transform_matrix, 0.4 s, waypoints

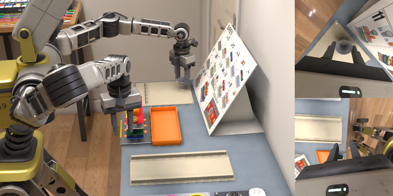R 303 -179 156, 0 0 -100, -98 -21 0, 34. L 563 368 37, 0 0 -100, 50 -87 0, 49. Base. Camera 306 -1413 912, 5 88 -47, 100 -8 -5
right matrix: 0.215 -0.977 0.004 0.303 -0.977 -0.215 0.000 -0.179 0.001 -0.004 -1.000 0.156; gripper: 0.034
left matrix: 0.865 0.502 0.002 0.563 0.502 -0.865 0.002 0.368 0.003 0.000 -1.000 0.037; gripper: 0.049
base: 0.000 0.000 0.000

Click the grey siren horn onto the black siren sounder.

right matrix: 0.215 -0.977 0.004 0.303 -0.977 -0.215 0.000 -0.179 0.001 -0.004 -1.000 0.157
left matrix: 0.865 0.501 0.002 0.548 0.501 -0.865 0.001 0.347 0.002 0.000 -1.000 0.058; gripper: 0.039
